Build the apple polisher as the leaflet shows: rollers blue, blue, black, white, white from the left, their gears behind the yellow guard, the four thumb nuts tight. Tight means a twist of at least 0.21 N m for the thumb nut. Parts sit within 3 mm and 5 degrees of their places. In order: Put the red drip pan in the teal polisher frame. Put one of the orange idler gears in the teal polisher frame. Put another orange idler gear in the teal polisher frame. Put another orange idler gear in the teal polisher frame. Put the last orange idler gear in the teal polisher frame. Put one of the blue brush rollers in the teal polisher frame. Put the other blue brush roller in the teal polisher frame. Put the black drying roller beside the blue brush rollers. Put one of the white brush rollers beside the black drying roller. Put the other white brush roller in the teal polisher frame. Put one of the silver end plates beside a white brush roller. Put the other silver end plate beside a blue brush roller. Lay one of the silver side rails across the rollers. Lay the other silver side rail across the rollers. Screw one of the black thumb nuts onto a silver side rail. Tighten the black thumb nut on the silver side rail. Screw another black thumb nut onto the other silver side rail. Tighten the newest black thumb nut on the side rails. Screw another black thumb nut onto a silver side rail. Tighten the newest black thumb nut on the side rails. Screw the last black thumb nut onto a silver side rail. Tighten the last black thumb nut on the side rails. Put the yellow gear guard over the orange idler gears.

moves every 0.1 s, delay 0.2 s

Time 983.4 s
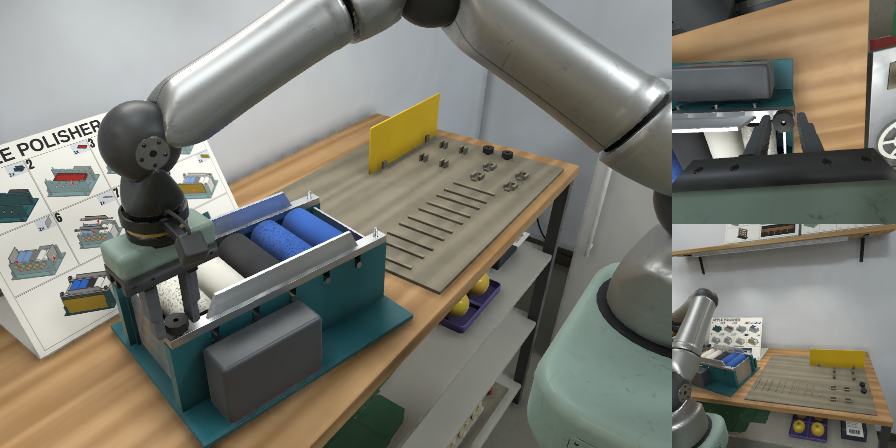C531 R455611377500600500444500417033e529524421

R500500499500470500500
hold
R500500500500499500500
hold
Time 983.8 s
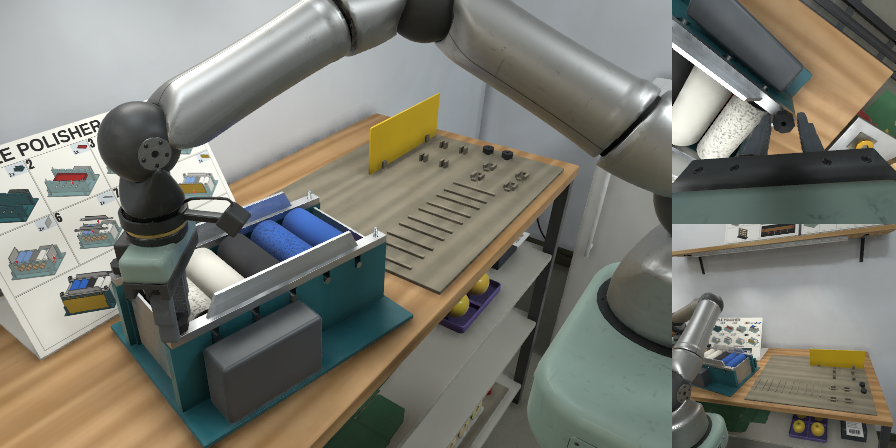C531 R455611377500600500498500400033e528528424

R500500500500500500467
hold
hold
hold
R500500500500506500500
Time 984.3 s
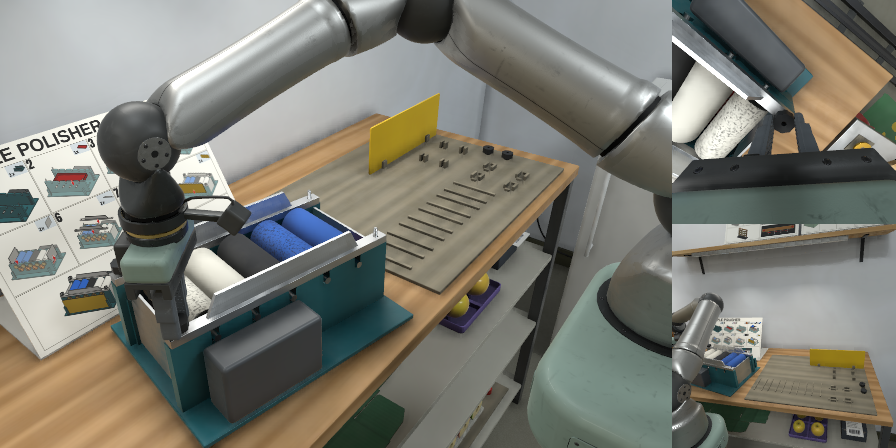C531 R455611377500600500499500400026e528528424

R500500500500526500500
R500500500500545500500
R500500500500553500500e502489491
R500500500500555500500
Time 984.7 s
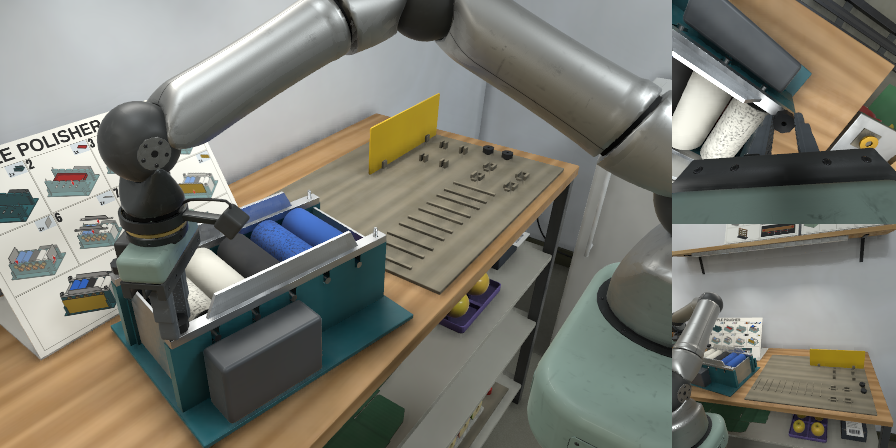C531 R455611377500600500472500404026e529525422

R500500500500555500500
R500500500500555500500
R500500499500555500500
R500500500500555500500e501490486
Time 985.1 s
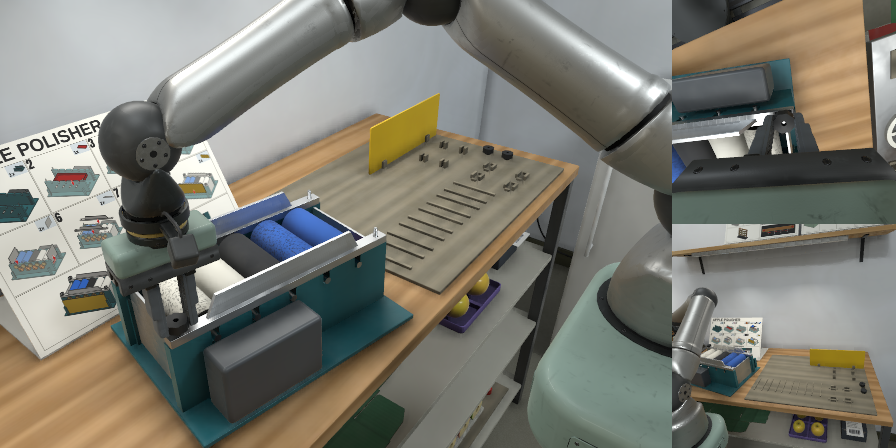C531 R455611377500600500410500456026e530519417

R499500500500555500500
R499500500500555500500
R499500499500555500500
R499500500500555500500
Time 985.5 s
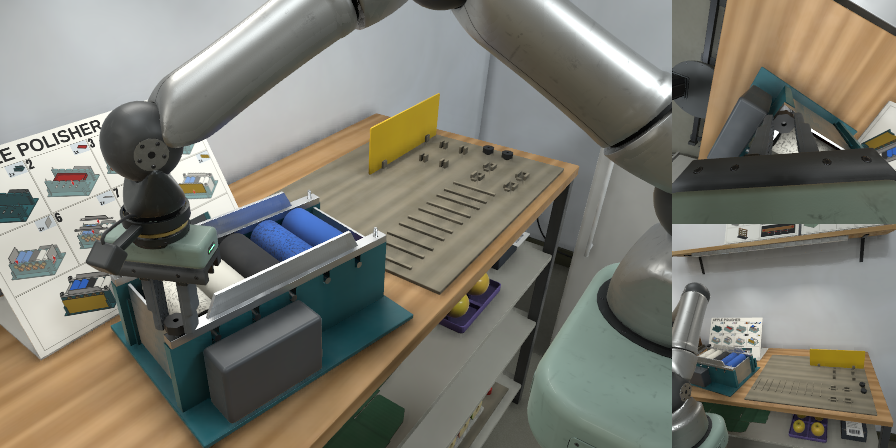C531 R455611377500600500407500537026e531514410

R499500500500555500500e500493486
R499500500500555500500
R499500500500555500500
R499500500500555500500
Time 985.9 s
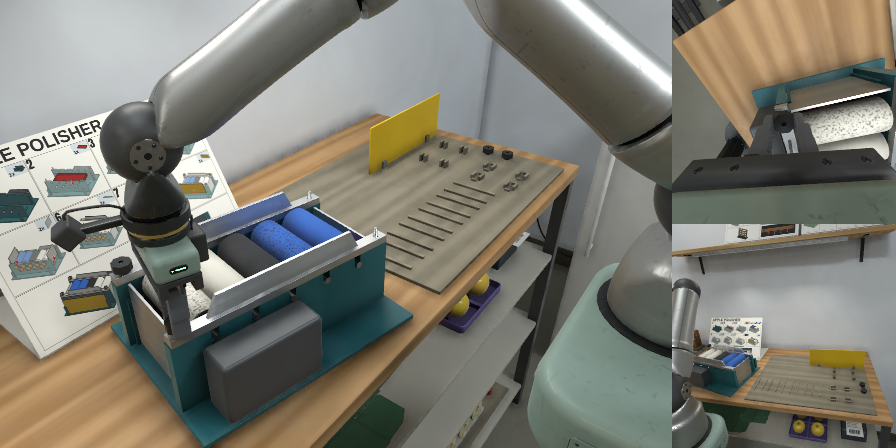C531 R455611377500600500466500594026e531511403

R499500500500555500500
R499500500500555500500
R499500500500555500500
R499500500500555500500
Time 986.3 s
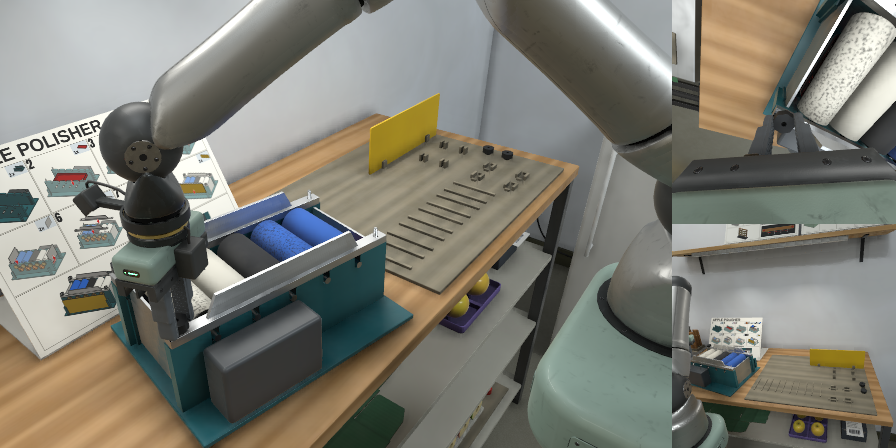C531 R455612377500600500547500588026e532508395

R499500500500555500500e500498486
R499500501500554500500
R499500501500554500500
R499500501500555500500
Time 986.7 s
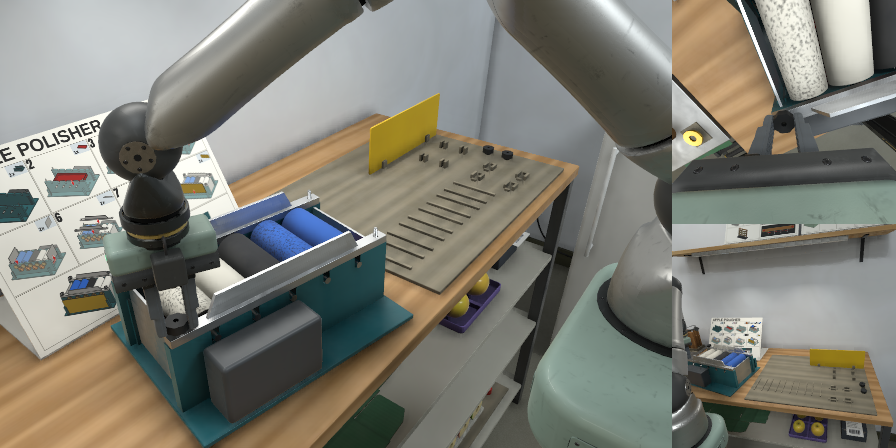C531 R455612377500600500597500524026e532506388

R499500501500555500500
R499500501500550500500
R500500500500530500500
hold
